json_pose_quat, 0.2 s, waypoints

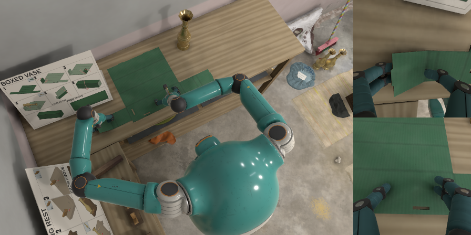R 522 17 22, 59 -1 -81, 7 -100 6, 92, tips 0 -55 145, 12 54 147, -12 54 147. L 525 368 18, 5 -12 -99, 0 -99 12, 45, tips 0 31 130, 12 -30 130, -12 -30 130. Base. Camera 33 247 1325, 26 -16 -95, -47 -88 3
{"right": {"position": [0.522, 0.017, 0.022], "rotation": [0.019, 0.950, 0.042, 0.308], "gripper": 0.092, "thumb": [0.000, -0.055, 0.145], "index": [0.012, 0.054, 0.147], "middle": [-0.012, 0.054, 0.147]}, "left": {"position": [0.525, 0.368, 0.018], "rotation": [0.062, 0.998, -0.001, 0.025], "gripper": 0.045, "thumb": [0.000, 0.031, 0.130], "index": [0.012, -0.030, 0.130], "middle": [-0.012, -0.030, 0.130]}, "base": [0.000, 0.000, 0.000]}

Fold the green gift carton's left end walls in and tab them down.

{"right": {"position": [0.522, 0.017, 0.011], "rotation": [0.023, 0.952, 0.046, 0.303], "gripper": 0.096, "thumb": [0.000, -0.059, 0.146], "index": [0.012, 0.055, 0.146], "middle": [-0.012, 0.053, 0.147]}, "left": {"position": [0.527, 0.360, 0.016], "rotation": [-0.013, 1.000, -0.003, 0.027], "thumb": [0.000, 0.032, 0.130]}, "base": [0.001, 0.000, 0.000]}
